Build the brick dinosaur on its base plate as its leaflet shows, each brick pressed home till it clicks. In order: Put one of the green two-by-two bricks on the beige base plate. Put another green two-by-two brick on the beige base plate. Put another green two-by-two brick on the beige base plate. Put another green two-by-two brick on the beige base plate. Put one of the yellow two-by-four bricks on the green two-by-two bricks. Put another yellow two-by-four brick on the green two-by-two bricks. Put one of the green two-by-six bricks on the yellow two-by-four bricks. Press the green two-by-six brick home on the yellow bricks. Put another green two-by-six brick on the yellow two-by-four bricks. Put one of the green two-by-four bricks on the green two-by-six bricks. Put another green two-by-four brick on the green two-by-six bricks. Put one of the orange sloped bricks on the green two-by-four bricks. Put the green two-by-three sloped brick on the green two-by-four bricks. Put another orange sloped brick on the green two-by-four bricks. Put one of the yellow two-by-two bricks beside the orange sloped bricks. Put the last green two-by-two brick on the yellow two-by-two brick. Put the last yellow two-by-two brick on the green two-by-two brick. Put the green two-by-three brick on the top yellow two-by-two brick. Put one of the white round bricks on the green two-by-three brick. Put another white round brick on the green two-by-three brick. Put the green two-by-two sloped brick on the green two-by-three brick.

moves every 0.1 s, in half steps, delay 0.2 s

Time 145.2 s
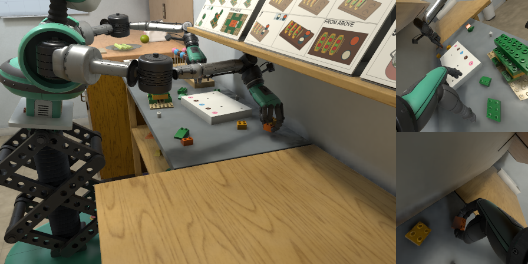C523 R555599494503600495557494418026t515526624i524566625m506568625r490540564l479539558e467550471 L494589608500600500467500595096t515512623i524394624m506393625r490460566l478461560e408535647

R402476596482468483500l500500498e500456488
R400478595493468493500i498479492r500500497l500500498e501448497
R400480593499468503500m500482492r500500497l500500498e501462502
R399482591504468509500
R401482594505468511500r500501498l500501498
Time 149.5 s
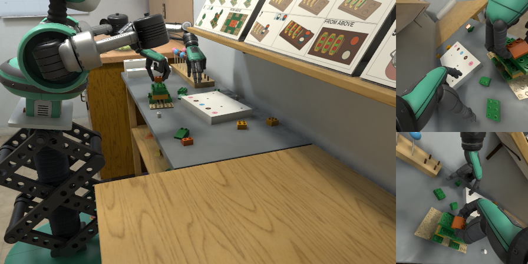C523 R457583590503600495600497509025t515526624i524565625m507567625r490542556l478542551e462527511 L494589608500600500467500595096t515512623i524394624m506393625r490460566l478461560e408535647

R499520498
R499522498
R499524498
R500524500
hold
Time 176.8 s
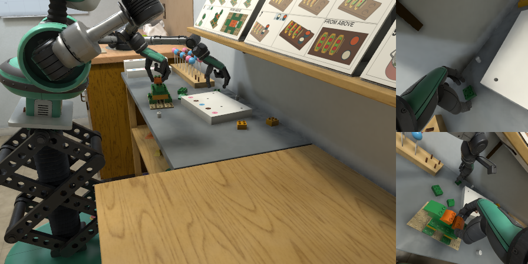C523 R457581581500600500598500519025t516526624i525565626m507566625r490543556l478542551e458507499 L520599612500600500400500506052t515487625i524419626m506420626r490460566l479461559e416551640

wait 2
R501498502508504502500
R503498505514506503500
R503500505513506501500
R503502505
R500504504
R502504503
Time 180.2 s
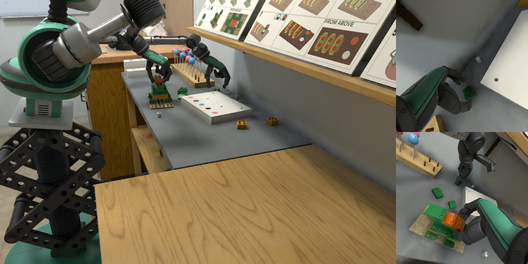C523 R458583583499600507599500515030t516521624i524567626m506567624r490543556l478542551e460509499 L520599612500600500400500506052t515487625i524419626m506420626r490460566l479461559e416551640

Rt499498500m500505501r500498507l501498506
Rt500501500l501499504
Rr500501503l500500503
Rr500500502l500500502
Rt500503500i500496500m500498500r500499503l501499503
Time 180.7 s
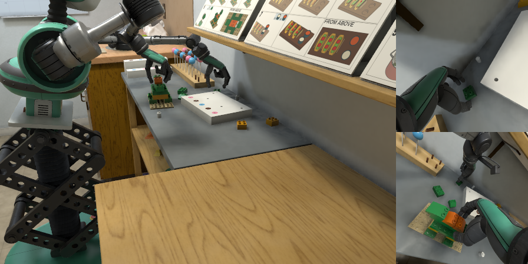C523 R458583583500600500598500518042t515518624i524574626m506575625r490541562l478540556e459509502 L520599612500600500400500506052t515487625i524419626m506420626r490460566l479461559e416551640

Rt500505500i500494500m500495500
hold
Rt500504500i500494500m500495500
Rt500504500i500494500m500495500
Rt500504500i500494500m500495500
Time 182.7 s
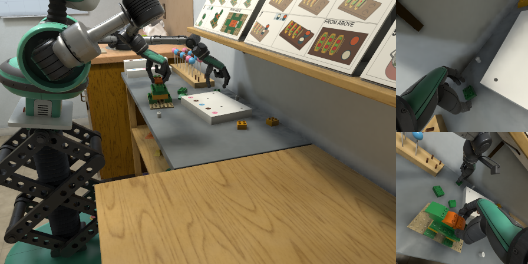C523 R458583583501600501598499518025t514525624i525564625m506566625r490541558l479541552e459509502 L520599612500600500400500506052t515487625i524419626m506420626r490460566l479461559e416551640

R500526500
Rr499501499
R499524498
hold
R499522498
R499514498
R499504498
R499494498
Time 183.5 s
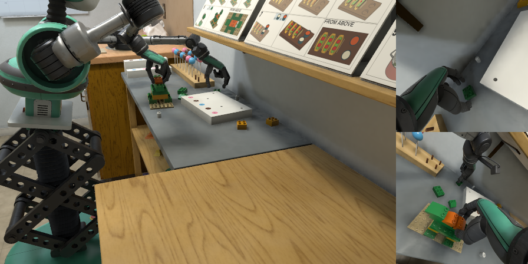C523 R458583583501600501598499518025t514525624i525564625m506566624r490542556l478542551e459509502 L520599612500600500400500506052t515487625i524419626m506420626r490460566l479461559e416551640

R497486499
R498484501
hold
hold
hold
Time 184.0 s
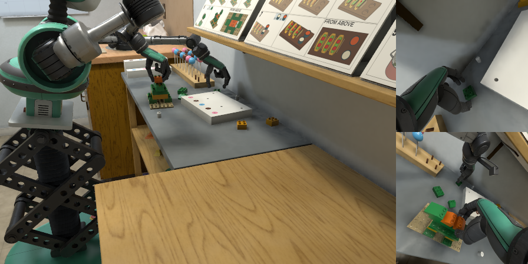C523 R458581583500600500598500518025t514525624i526564625m506566625r490542556l478542551e458508501 L520599612500600500400500506052t515487625i524419626m506420626r490460566l479461559e416551640

hold
hold
R500504500501508502500
R500508500504514502500
R499508503
R500504504
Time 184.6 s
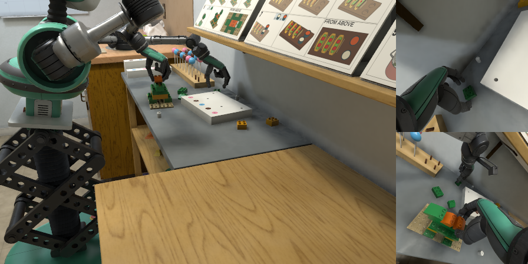C523 R458582583500600501599500515025t514525624i526564625m506566625r490542556l478542551e458508501 L520599612500600500400500506052t515487625i524419626m506420626r490460566l479461559e416551640

R500504504
R501504502
R501506502
R503506501500502500500
R503506501
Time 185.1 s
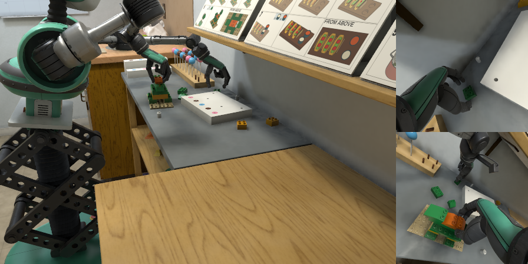C523 R458583584499600502599500512025t514525624i526564625m506566625r490542556l478542551e458509503 L520599612500600500400500506052t515487625i524419626m506420626r490460566l479461559e416551640

R502506499
hold
R499506498
R499508498
R498512497
R498518497
R501524497
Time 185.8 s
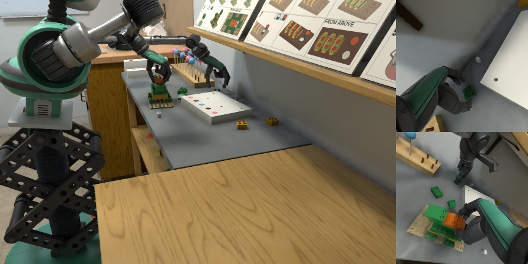C523 R458583584500600502599500511025t514525624i526564625m506566625r490542556l478542551e459509503 L520599612500600500400500506052t515487625i524419626m506420626r490460566l479461559e416551640

R499524498
R501526497
R501528497
hold
hold
hold
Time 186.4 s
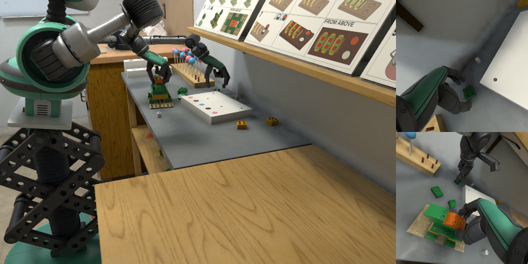C523 R458585584500600503599500511025t514525624i526564625m506565624r490542556l478542551e459510503 L520599612500600500400500506052t515487625i524419626m506420626r490460566l479461559e416551640

R498516497t503521494i497490497m500491497
R499506498t501500500i499500500m500499500
R499498498t500499500i500501500m500501500
R499496498t500499500i501501500m500501500
R498496497t500499500i500502500m500502500
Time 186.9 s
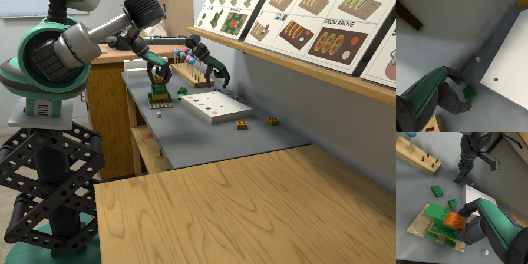C523 R458585584499600502599500511028t514523624i525565625m506566624r490542556l478542551e459510504 L520599612500600500400500506052t515487625i524419626m506420626r490460566l479461559e416551640

R499492498t500498500i500502500m500502500
R502474499t501493500i500510500m500509500r500500503l500499501
R507456496t501490500i499514500m500513501r500499504l501498505
R533456469500502500500t501493500i498511500m500510501r501497505l500499504e500480455
R559470440r500499505l500499503e506486425
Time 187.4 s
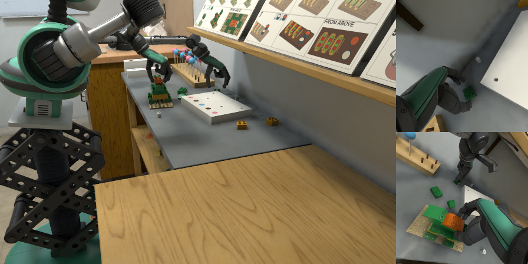C523 R459581584499600502599500511039t514518624i526572626m506573625r490542558l478541552e459509503 L520599612500600500400500506052t515487625i524419626m506420626r490460566l479461559e416551640

R580494420498504501500r500499505l500500502
R587514413498506501500r500501503
R590526414499506498500r500500502l500500502
R588528415499506498500r500500502
R588526415499506498500l500500502
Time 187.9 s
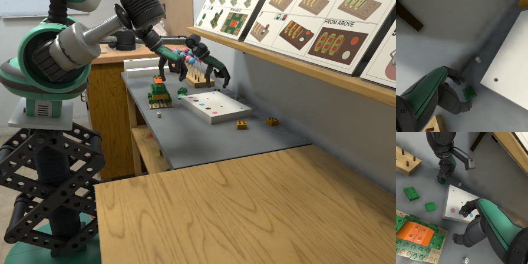C523 R475579567499600501600501508052t515513624i524580626m506580626r490540565l478540557e460508485 L520599612500600500400500506052t515487625i524419626m506420626r490460566l479461559e416551640

R587526413498506501500t500501500r500500501e495524422
R587526413497506499500l501500501e491522427
R587526413499506498500e489526435
R587528413499506498500e488528437
R590526414500506500500l500499501e487526447
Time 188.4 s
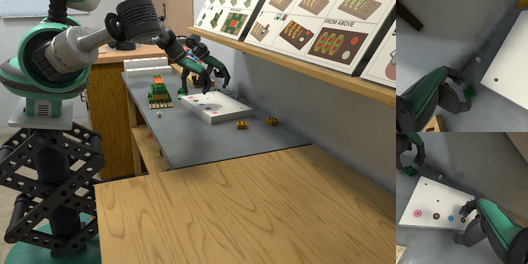C523 R498585545499600501600501503052t515513624i524580626m506580626r490540566l478540559e460514464 L520599612500600500400500506052t515487625i524419626m506420626r490460566l479461559e416551640

R590524414499506498500
R587526413499506498500
R585526417499506498500
R579524423
R564518437499504498500
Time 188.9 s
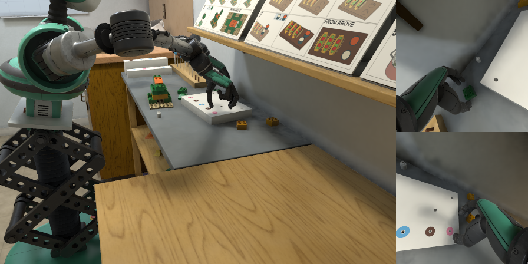C523 R520592523499600500600501498052t515513624i524580626m506580626r490540566l478539560e457521451 L520599612500600500400500506052t515487625i524419626m506420626r490460566l479461559e416551640

R546514454e499526487 Le502500499
R531510471
R520510480500502500500
R510504489
hold
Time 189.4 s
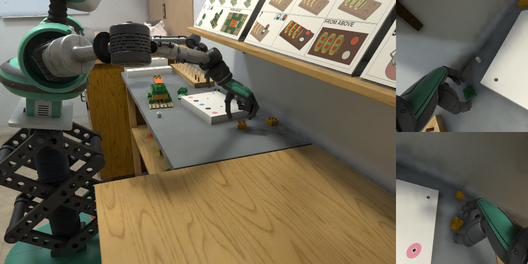C523 R534597510500600500600500496052t515513624i524580626m506580626r490540566l478539560e457528447 L520599612500600500400500506052t515487625i524419626m506420626r490460566l479461559e416551640

hold
hold
R500512500t500505500i500495500m500495500
R503526501
R502532499t500505500i500495500m500495500
R500524500t500504500i500494500m500494500
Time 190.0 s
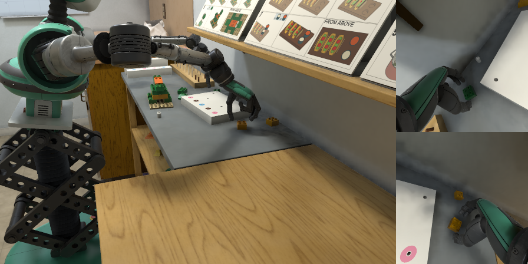C523 R534598509500600500600500495050t515514624i524579626m506579626r490540566l478539560e457528447 L520599612500600500400500506052t515487625i524419626m506420626r490460566l479461559e416551640

R500512500501500497500t500504500i500494500m500495500
Ri500494500m500494500
Rt500504500i500494500m500494500
Rt500504500i500494500m500494500
Rt500504500i500494500m500494500
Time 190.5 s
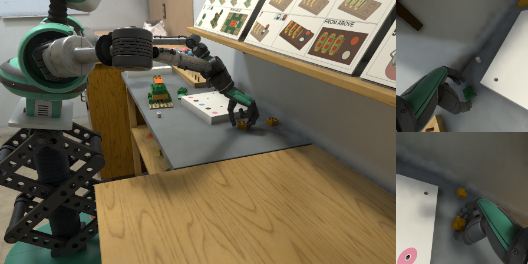C523 R535603509501600500600499495034t515521624i524570626m506570626r490540566l478539560e457530447 L520599612500600500400500506052t515487625i524419626m506420626r490460566l479461559e416551640

R498496501t501506499i499496499m500497499
R490478506500498500500t502521495i498490497m500491496r500500497l501501498
R477456520t504535487i498484494m499485492
R449444542500496500500t504539484i498481493m499483492r500500497l501501497
R421446565500494500500t504539484i497479493m499481492r500500497l501500497
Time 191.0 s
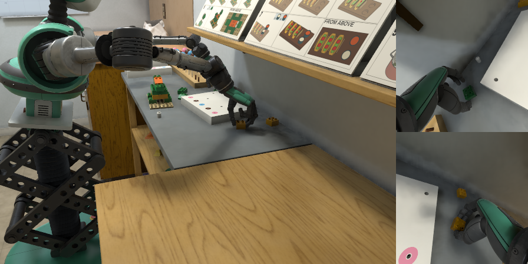C523 R534602510501600500600499496027t515523624i523565626m506565626r490540566l479539559e457530447 L520599612500600500400500506052t515487625i524419626m506420626r490460566l479461559e416551640

R403458582500492500500i497479492r500500497e500470514
R397470588498490501500m499481491r500500497l500500498
R395476589499490503500r500500497l500500498
R395478589501490502500
R395478589501492502500r500501497l500501498
